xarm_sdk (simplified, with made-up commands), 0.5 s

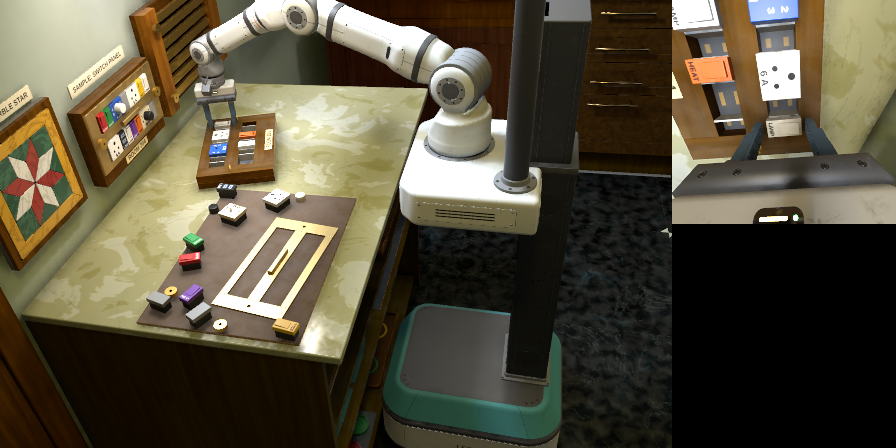R 767 -181 58, 1 -1 -100, 94 33 0, 58. Base. Camera -88 1347 940, 27 -75 -60, -96 -26 -9
arm.set_servo_cartesian([767.4, -181.3, 58.1, 179.9, 0.5, 109.2])
arm.set_gripper_position(446)
base.move(0.0, 0.0, 0.0)

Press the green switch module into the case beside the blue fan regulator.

arm.set_servo_cartesian([751.3, -123.1, 80.7, 179.8, 0.5, 103.8])
base.move(0.1, 0.0, 0.0)
